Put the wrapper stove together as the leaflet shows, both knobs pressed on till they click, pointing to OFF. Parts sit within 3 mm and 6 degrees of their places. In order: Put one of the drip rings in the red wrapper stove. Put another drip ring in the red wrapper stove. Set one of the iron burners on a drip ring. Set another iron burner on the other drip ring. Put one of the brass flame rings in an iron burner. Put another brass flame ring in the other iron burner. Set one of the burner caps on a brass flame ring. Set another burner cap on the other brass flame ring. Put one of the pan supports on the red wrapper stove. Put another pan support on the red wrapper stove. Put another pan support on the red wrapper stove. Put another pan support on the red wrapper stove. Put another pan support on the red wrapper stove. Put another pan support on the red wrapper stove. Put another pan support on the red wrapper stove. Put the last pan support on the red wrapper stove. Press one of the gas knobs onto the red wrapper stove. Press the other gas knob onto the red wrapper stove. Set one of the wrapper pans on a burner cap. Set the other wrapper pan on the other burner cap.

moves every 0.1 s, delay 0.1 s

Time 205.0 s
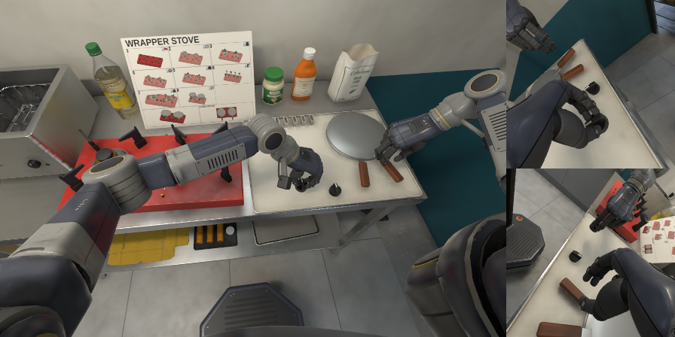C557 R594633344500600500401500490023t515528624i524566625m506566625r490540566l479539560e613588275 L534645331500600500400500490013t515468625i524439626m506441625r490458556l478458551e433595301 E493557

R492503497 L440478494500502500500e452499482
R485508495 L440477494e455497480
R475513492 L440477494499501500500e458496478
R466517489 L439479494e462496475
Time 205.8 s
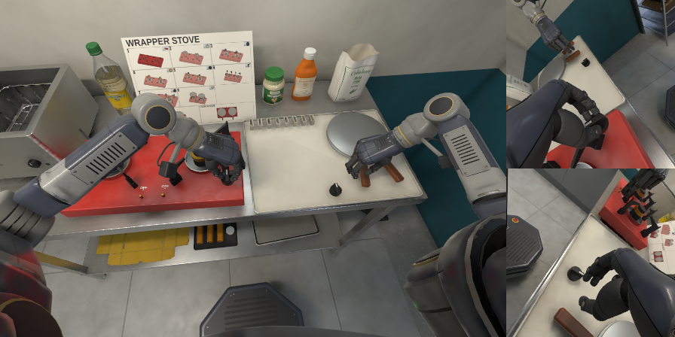C557 R577643339500600500401500490023t515528624i524566625m506566625r490540566l479539560e609599270 L482628327500600500400500494013t515468625i524439626m506441625r490458556l478458551e395594280 E493557

R476516493 L437509494e480503463
R485512495 L437510495e484501466
R493506497 L437510495500501501500e487499470
L438511494500502500500e489498474
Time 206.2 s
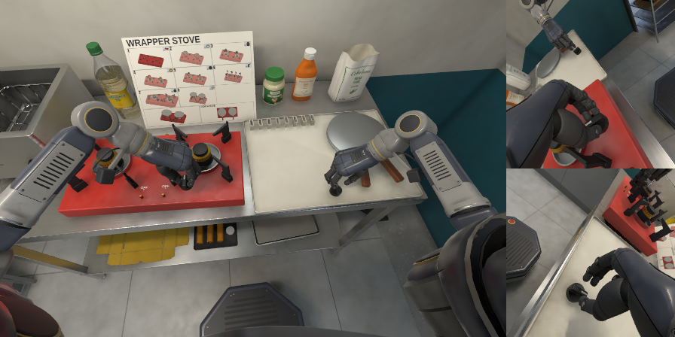C557 R564651335500600500401500490023t515528624i524566625m506566625r490540566l479539560e605605268 L454630325501600500400501495013t515468625i524439626m506441625r490458556l478458551e386596263 E493557

L444512495e492497480
R500499499 L451512495499501501500
L464511496
L478509498
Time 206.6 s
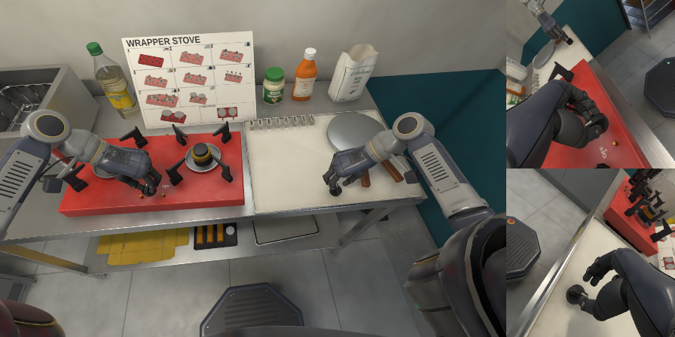C557 R563652335500600500401500490023t515528624i524566625m506566625r490540566l479539560e605605268 L428636323501600500400501497013t515468625i524439626m506441625r490458556l478458551e383595252 E493557

L490505499
hold
hold
hold
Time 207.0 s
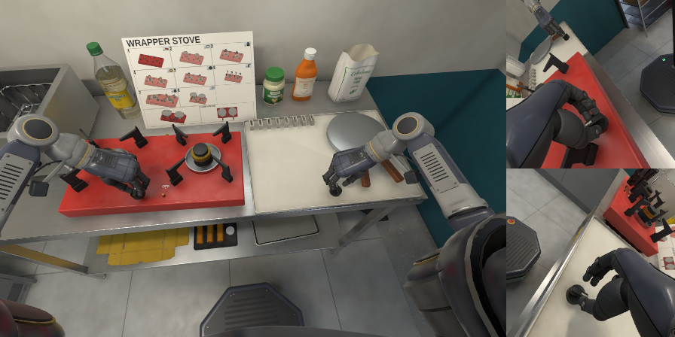C557 R563653335500600500401500490023t515528624i524566625m506566625r490540566l479539560e605605267 L420639323500600499400500497013t515468625i524439626m506441625r490458556l478458551e383595251 E493557

hold
L501499499
L502499500
hold
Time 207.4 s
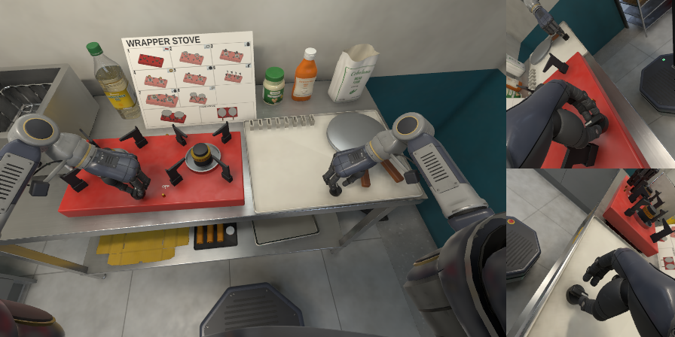C557 R563653335500600500401500490023t515528624i524566625m506566625r490540566l479539560e605605267 L420639323500600499400500498013t515468625i524439626m506441625r490458556l478458551e383595251 E493557

hold
hold
L499502498500500499500
L498505497499500498500
L499508497
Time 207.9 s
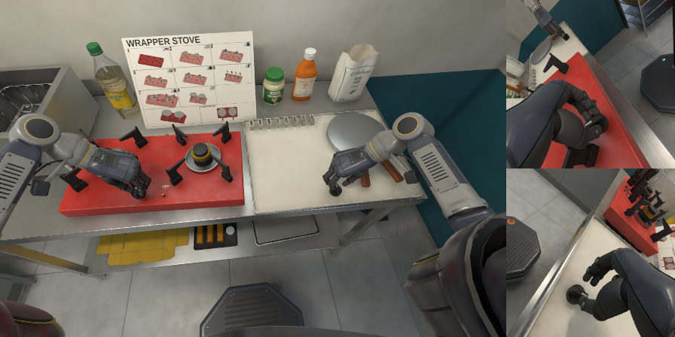C557 R563653335500600500401500490023t515528624i524566625m506566625r490540566l479539560e605605267 L420639323500600499400500498013t515468625i524439626m506441625r490458556l478458551e383596251 E493557

L500509498
L500509499
L500511499
L500512499
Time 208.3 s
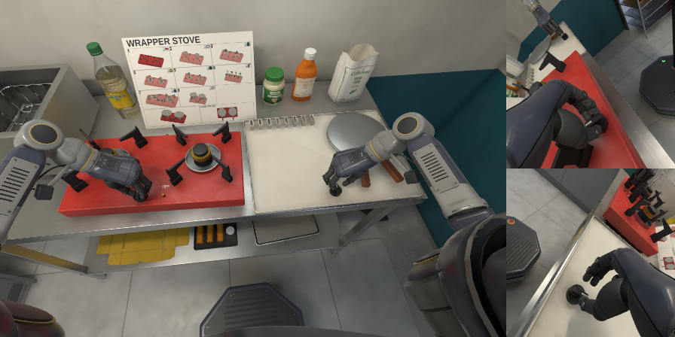C557 R563653335500600500401500490023t515528624i524566625m506566625r490540566l479539560e605605268 L420643322502600498400502497013t515468625i524439626m506441625r490458556l478458551e384597251 E493557

L500512499e501501501
L500515499
L499516500
L499511499
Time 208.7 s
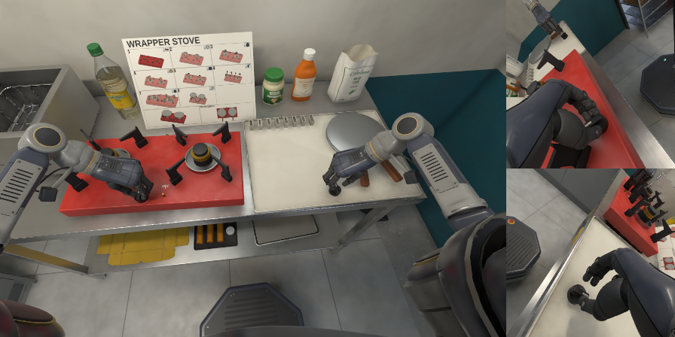C557 R563653336500600500401500490023t515528624i524566625m506566625r490540566l479539560e604605269 L419645323502600499400502497013t515469625i524440626m506443624r490458556l478458551e383598252 E493557

L499506499
L499500499
L499496499
L499495498
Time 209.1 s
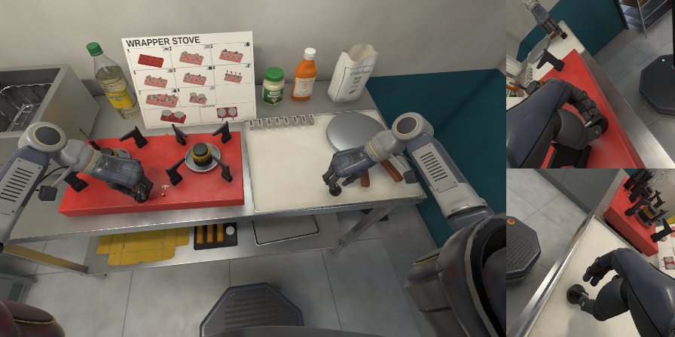C557 R563653336500600500401500490023t515528624i524566625m506566625r490540566l479539560e605605268 L420645323502600498400502498013t515468625i524439626m506442624r490458556l478458551e384597251 E493557

L500495498
hold
hold
R501506498500499501500
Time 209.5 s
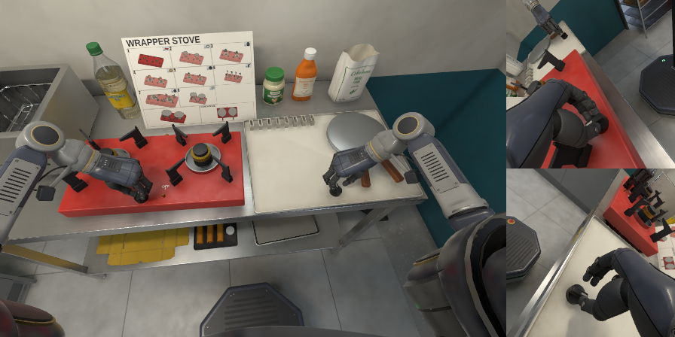C557 R563652335500600500401500490023t515528624i524566625m506566625r490540566l479539560e605605267 L420644322502600498400502497009t515464624i524440626m506441625r490458556l478458551e384597251 E493557

R502512498t500501500i500498500m500498500
R501514498500499500500t501504500m500499500l500500499
R501512498t500501500m500498500l500499500
R500507498t500503500i500498500
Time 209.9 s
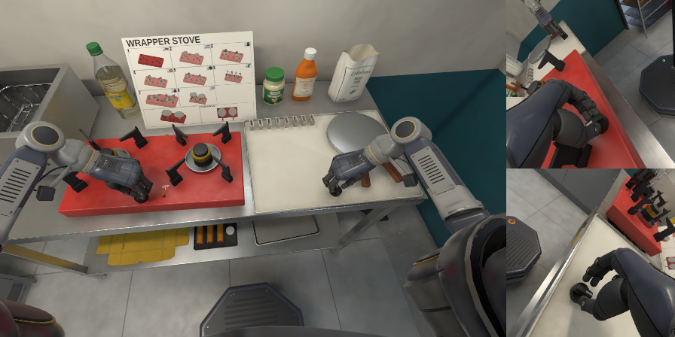C557 R564656335499600500401499489022t515528624i524565626m506566625r490540566l479539560e604606267 L420644322502600498400502497009t515464624i524440626m506441625r490458556l478458551e384597250 E493557

R500502499t500499500i500500499
Ri500501500
Ri500496500m500497500
Ri500497500m500496500l500501500
Ri500495500
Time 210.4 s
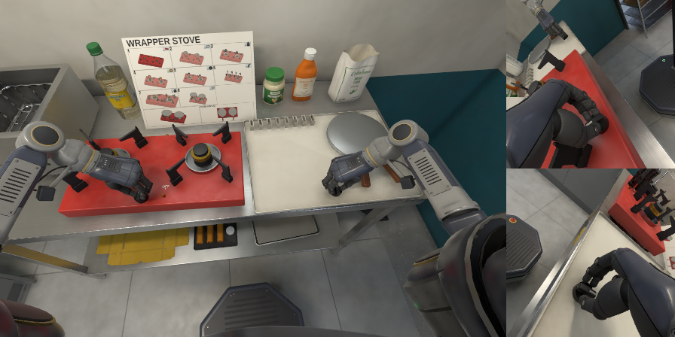C557 R564659335500600500401500488020t515530624i524564625m506564625r490540566l479538560e604607267 L420644322502600498400502497009t515464624i524440626m506441625r490458556l478458551e384597250 E493557

Ri500495500m500496500
Rm500496500
Rm500496501
Ri500501500m500496501 Lt500492498m500505498r500499500
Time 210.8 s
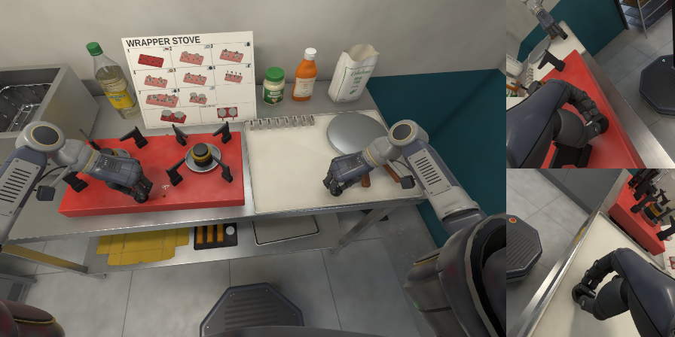C557 R564659335500600500401500488015t515529624i524559626m506559625r490540566l478539560e604607267 L420644322502600498400502497009t515464624i524440626m506441625r490458556l478458551e384597250 E493557

Rt500501500m500496500
Rt500503500i500498500m500499500
Rt500507499i499495499m500499499r500500499l501500499
Rt501510498i499494498m499497498r500500497l501500497
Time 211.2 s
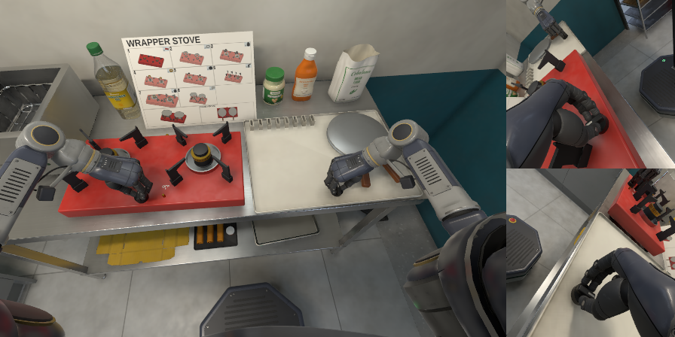C557 R564658335500600500401500488013t515528624i524558626m507555625r490540566l478539560e604607267 L420644322502600498400502497009t515464624i524440626m507441625r490457556l478458551e384597251 E493557

Ri499495498
R500499499m500497499r500500497
R500491499r500500497l500500498
R500482499t501509498i499495499m500496499l500500498
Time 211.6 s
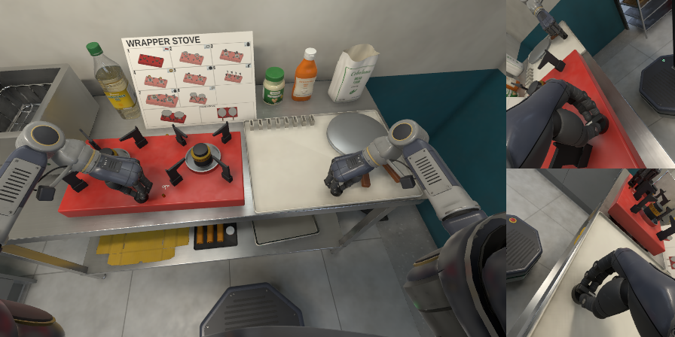C557 R564658335500600500401500488009t515531624i524555625m506555625r490540563l479539557e604607267 L420644322502600498400502497009t515464624i524440626m507441625r490457556l478458551e384597251 E493557

R501480498m500495498r500500497l500500498e507492502
R501482498t501510498i499495499r500501497l501501498
R500489499
Rt501510497i499495498m499495498r500501498l500501498
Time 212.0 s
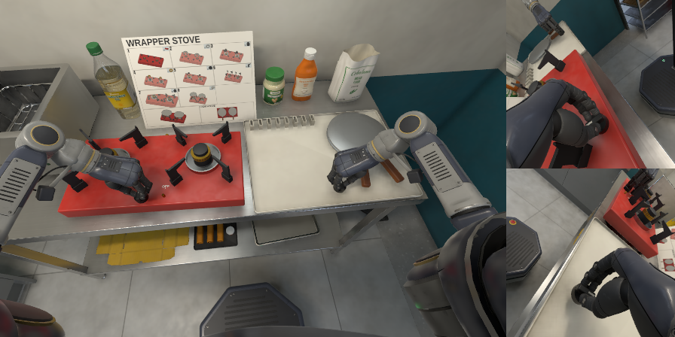C557 R564652335500600500401500488008t515532624i524555626m507554625r490540560l479540555e606604267 L420644322502600498400502497009t515464624i524440626m507441625r490457556l478458551e384597251 E493557

hold
hold
R490496497r500501499l500501498 Lt500496499i500503499m500502499
R477492496 L500496499t501500500i500501500m500501500
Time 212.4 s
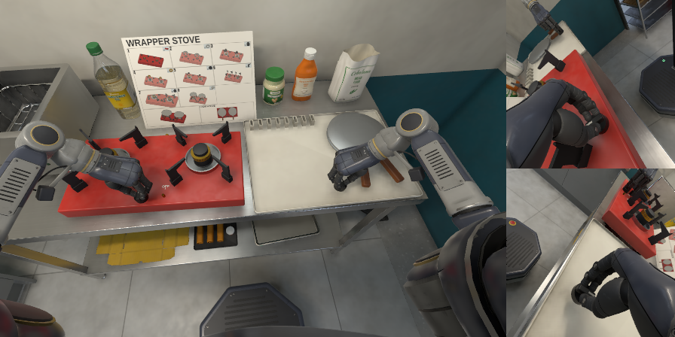C557 R564650335500600500401500488008t515532624i524555625m506554625r490541558l478541552e606604268 L420644322502600498400502497009t515464624i524440626m507441625r490457556l478458551e384597250 E493557

R463488496 L499488498t500501500i500498500m500498500
R452484495r499501499e493502514 L495478497t500503500i500497500m500497500
R443481494e492501520 L484470493t500506500i500494500m500494500r500501501l500501501
R440480494e489500525 L473465488t500506500r500500503e487481492
